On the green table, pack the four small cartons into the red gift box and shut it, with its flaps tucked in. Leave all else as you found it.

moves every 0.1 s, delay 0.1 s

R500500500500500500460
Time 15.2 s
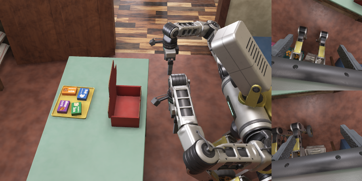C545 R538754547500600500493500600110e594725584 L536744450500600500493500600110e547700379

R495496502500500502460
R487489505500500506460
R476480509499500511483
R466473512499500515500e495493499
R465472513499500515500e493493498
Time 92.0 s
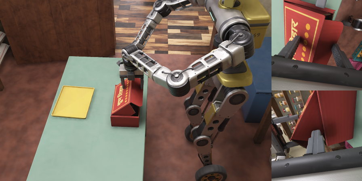C545 R492774536494517402501599517000e535720631 L493763518504600500600496494079e539705464

hold
hold
R500503500 L497502500500500501497
L496503500
R500504500 L496504500501500506493
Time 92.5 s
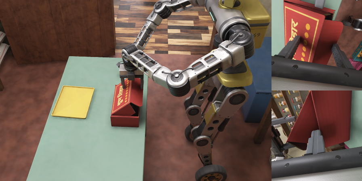C545 R492776536494517402501599517000e535721630 L493763518504600499600496494077e539705465

L496504500501500512483
L497504499501500515500
L497504500501500516489
L497503500501499516500
L498503500501500515493
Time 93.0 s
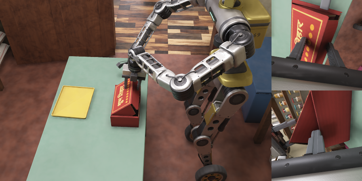C545 R492776536494516402501599516000e535721630 L492765518481598501598519494050e543707458

L499505500501500514500e509502488
L500506500501500513497
L501507499501500513500
L504509499501500512497
L505510499500500510500
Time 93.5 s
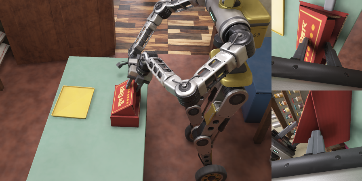C545 R492776536494516402500599516000e535721630 L492767518457590503590543495040e548709452

L507510499500500508504
L508510499500500506500
L507508499500500504500
L505506500500500502500
L502503500
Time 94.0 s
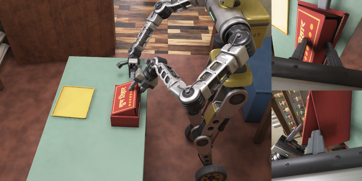C545 R492776536494516402501599516000e535721630 L495771518446584503584554495045e552713450

hold
hold
L503504499500500493503
L507508499499500487508
L507510499499500485500
